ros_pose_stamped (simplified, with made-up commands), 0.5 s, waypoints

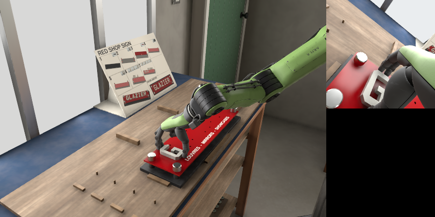R 495 -564 67, -3 0 -100, 1 -100 0, 73, tips 15 4 124, 24 93 126, 7 92 125, -10 43 56. Base. Camera 1121 -189 579, -75 -49 -45, -55 83 1
pose: {position: {x: 0.4946, y: -0.5644, z: 0.0667}, orientation: {x: 1.000, y: 0.006, z: -0.013, w: 0.000}}
gripper: {position: 0.0728}
thumb: {thumb_x: 0.0155, thumb_y: 0.0044, thumb_z: 0.1243}
index: {index_x: 0.0235, index_y: 0.0926, index_z: 0.1257}
middle: {middle_x: 0.0065, middle_y: 0.0919, middle_z: 0.1254}
ring: {ring_x: -0.0104, ring_y: 0.0431, ring_z: 0.0555}
base: {forward: 0.0000, left: 0.0000, turn_left: 0.000}

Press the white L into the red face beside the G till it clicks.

pose: {position: {x: 0.4946, y: -0.5648, z: 0.0683}, orientation: {x: 1.000, y: 0.010, z: -0.020, w: 0.001}}
gripper: {position: 0.0812}
thumb: {thumb_x: 0.0155, thumb_y: -0.0013, thumb_z: 0.1243}
index: {index_x: 0.0235, index_y: 0.0945, index_z: 0.1256}
middle: {middle_x: 0.0065, middle_y: 0.0956, middle_z: 0.1254}
ring: {ring_x: -0.0104, ring_y: 0.0406, ring_z: 0.0648}
base: {forward: 0.0008, left: 0.0000, turn_left: 0.000}
